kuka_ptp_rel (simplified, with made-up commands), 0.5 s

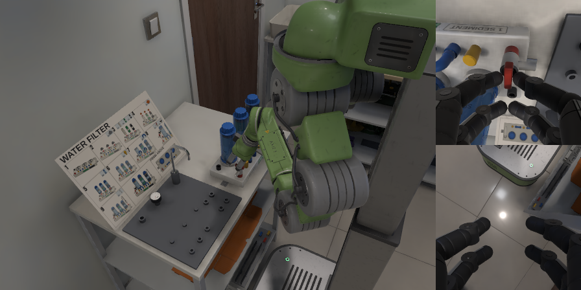R joints 63 -38 74 44 139 116 44, 187 -426 -4, -15 21 -97, 83 56 0, 38, tips 18 -27 147, 18 27 146, -18 27 147, -18 -27 147. L joints -48 -48 60 89 15 -97 -11, 348 -11 100, 40 -8 -91, 1 100 -9, 10, tips 18 12 146, 18 -14 147, -18 -8 145, -18 8 146. Torso joints 811. Base. Camera -51 715 912, 41 -63 -66, -86 -50 -5

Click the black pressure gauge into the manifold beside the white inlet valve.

R: GRIP(37.9)
L: PTP_REL {A1 14.26, A2 -3.61, A3 1.61, A4 5.80, A5 11.37, A6 -1.82, A7 -26.09}
L: GRIP(20.4)
L: SET_thumb({thumb_x 0.0, thumb_y 4.8, thumb_z 0.2})
L: SET_index({index_x 0.0, index_y -2.1, index_z 0.3})
L: SET_middle({middle_x 0.0, middle_y -7.8, middle_z 0.7})
L: SET_ring({ring_x 0.0, ring_y 9.5, ring_z 1.1})
